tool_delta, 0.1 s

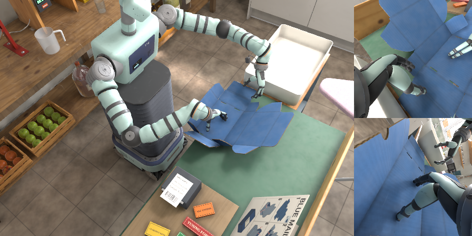R 113 1163 776, 15 98 -16, 80 -2 60, 81, tips 12 -11 103, 18 90 104, 3 90 105. L 279 1097 917, -55 84 -2, -52 -32 79, 57, tips 13 -5 105, 17 -74 106, 4 -74 105. Base. Camera 1175, -5 82 57, 100 6 0

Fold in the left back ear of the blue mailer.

R503500510502501499500t504502501i500500500m503501501 L490491501499509485501t500500500i500500500m500500500 B500500500
